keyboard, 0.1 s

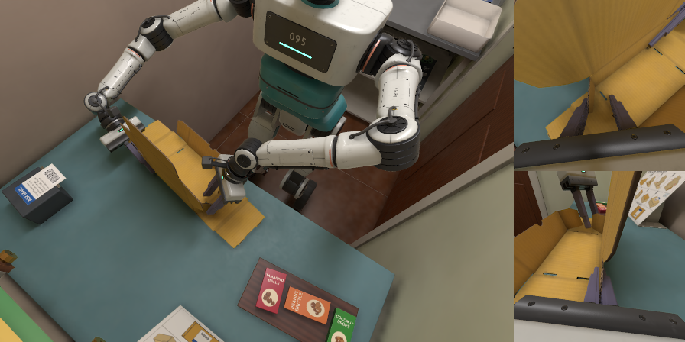R -300 771 421, 62 52 -58, -69 0 -73, 2. L -102 752 300, -45 89 -13, -28 0 96, 49. Base. Camera 794, 5 88 48, 100 -6 0

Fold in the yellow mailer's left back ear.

R> x2 L> a8 r1 w10 q6 x1
